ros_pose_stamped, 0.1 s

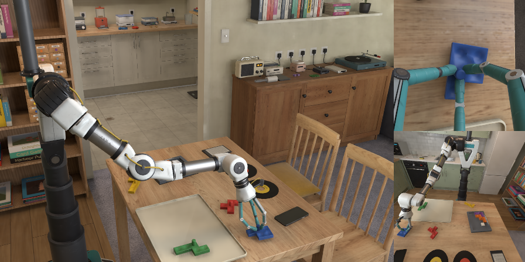R 707 -516 792, 28 -23 -93, -54 -84 4, 11, tips 0 -11 199, 10 6 199, -11 7 199. Base. Camera -83 -1588 1802, 39 82 -41, 90 -43 0
pose: {position: {x: 0.7071, y: -0.5155, z: 0.7917}, orientation: {x: 0.944, y: -0.271, z: 0.171, w: 0.073}}
gripper: {position: 0.0111}
thumb: {thumb_x: 0.0000, thumb_y: -0.0113, thumb_z: 0.1991}
index: {index_x: 0.0100, index_y: 0.0062, index_z: 0.1993}
middle: {middle_x: -0.0109, middle_y: 0.0068, middle_z: 0.1993}
base: {forward: 0.0000, left: 0.0000, turn_left: 0.000}

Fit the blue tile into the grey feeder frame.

pose: {position: {x: 0.7080, y: -0.5153, z: 0.8108}, orientation: {x: 0.944, y: -0.271, z: 0.172, w: 0.073}}
gripper: {position: 0.0000}
thumb: {thumb_x: 0.0000, thumb_y: 0.0017, thumb_z: 0.1941}
index: {index_x: -0.0055, index_y: -0.0028, index_z: 0.1926}
middle: {middle_x: 0.0061, middle_y: -0.0043, middle_z: 0.1923}
base: {forward: 0.0000, left: -0.0001, turn_left: 0.000}
